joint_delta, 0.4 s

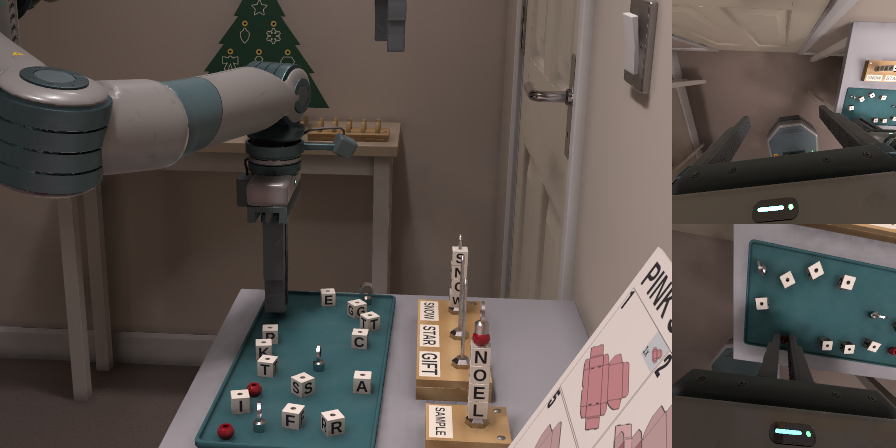R joints 68 59 -78 118 -103 89 -112, 509 -323 27, 0 0 -100, -17 -98 0, 15. L joints 109 7 -94 63 107 -97 57, 690 -4 314, 0 0 -100, 0 -100 0, 128. Torso joints 652. Camera 485 -1440 468, 8 95 -29, 100 -9 0

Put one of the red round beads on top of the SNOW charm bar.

R566451527350548550395486
